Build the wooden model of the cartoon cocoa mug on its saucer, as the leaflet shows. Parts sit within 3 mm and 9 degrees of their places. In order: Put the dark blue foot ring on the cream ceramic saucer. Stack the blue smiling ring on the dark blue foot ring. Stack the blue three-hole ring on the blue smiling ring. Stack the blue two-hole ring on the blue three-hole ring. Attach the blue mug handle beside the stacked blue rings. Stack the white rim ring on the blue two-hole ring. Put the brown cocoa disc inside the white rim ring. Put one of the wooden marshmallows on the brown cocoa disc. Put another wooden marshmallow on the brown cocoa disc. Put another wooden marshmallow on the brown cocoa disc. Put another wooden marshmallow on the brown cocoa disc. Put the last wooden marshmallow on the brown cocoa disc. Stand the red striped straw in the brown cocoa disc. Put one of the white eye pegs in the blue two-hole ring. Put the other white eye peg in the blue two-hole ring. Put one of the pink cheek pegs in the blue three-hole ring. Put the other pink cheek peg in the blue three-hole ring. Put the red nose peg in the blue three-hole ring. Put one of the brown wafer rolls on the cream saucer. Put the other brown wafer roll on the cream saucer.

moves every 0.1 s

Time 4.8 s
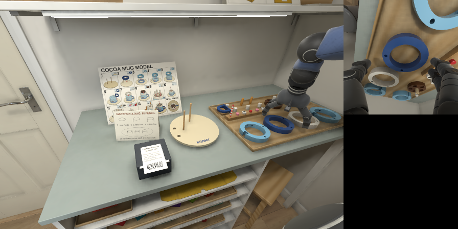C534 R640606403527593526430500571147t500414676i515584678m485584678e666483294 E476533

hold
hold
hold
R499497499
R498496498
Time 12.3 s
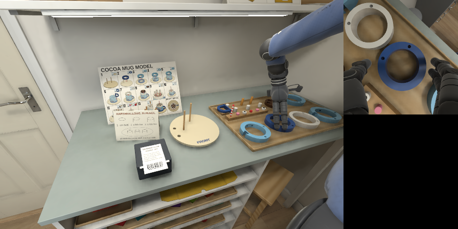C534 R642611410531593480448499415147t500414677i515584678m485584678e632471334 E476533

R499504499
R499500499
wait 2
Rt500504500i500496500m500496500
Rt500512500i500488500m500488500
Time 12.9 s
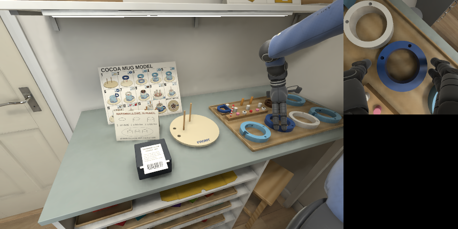C534 R642613411531593480448499415145t500415677i515583678m485583678e633472335 E476533

Rm500488500
Rt500509500i500489500m500488500
Rt500505500i500490500m500504500
Rt500504502i500494501m500492501
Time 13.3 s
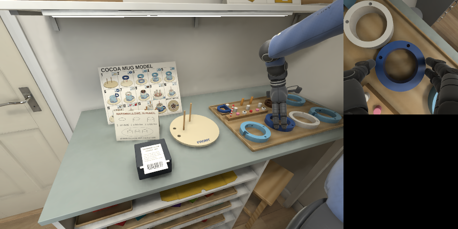C534 R642613411531593480448499415124t500425677i515570678m485573678e633472335 E476533

Rt500516504i500488502m500482503
Rt500518503i500488502m500479502
R499498498t500519502i500485500m500476501
R500491498t500523500m500476500
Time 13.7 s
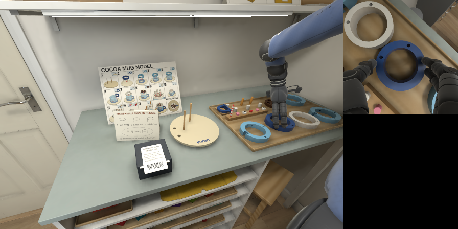C534 R642612411532593481448500415116t500428679i515561680m485572679e633472335 E476533

R500482499
R500479499499500501500t500518498i500490499m500480499
R499477498t500520499i500489499
R499484498t500520498m500483500
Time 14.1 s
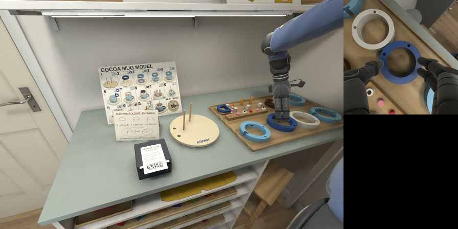C534 R642606411531593480448499414084t500445678i515551679m485554678e631468332 E476533

Rt500485499i500515500m500514500
Rt500481499i500518500
hold
Ri500506499
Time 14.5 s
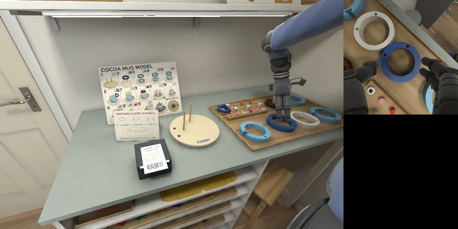C534 R642603411531593480448499415099t500438677i515560679m485560679e631467332 E476533

Rt500499500i500501500m500501500
Rt500492500i500508500m500508500
Rt500486500i500516500m500517500
Rt500483500i500519499m500518500
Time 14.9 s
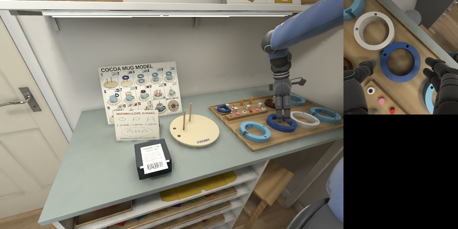C534 R642603411531593480448499415119t500429677i515570679m485570679e630467332 E476533

Ri500514499m500514499
Rt500491500
Rt500494500m500503500
Rt500497500
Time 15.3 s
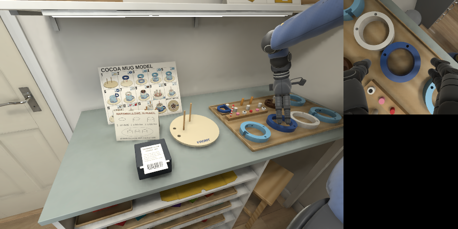C534 R642603411531593480448499415148t500414677i515584678m485584678e630467332 E476533

hold
Rt500501500
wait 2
R500498499501506501500
R501499499503514503500
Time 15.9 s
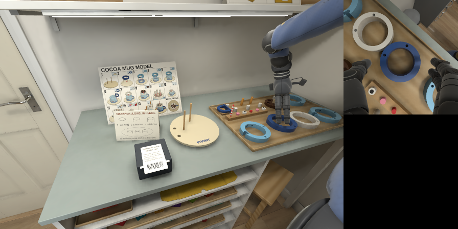C534 R642603411529593479443499418147t500414677i515584678m485584678e631468332 E476533

R502500498505524505500
R503500498506531506500e523516493
R502499498508536506500e524513487
R501498498509537505500
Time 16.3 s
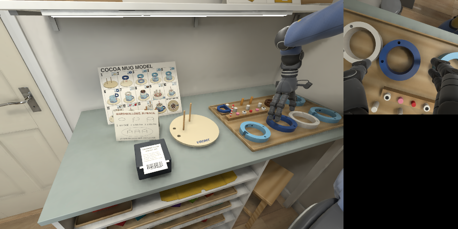C534 R643604410511597480411500454147t500414677i515584678m485584678e641473326 E476533

R501499498510538504500e538522474
R502500498511538503500e524508473
R501499498511538501500e518502472
R500498497511539499500
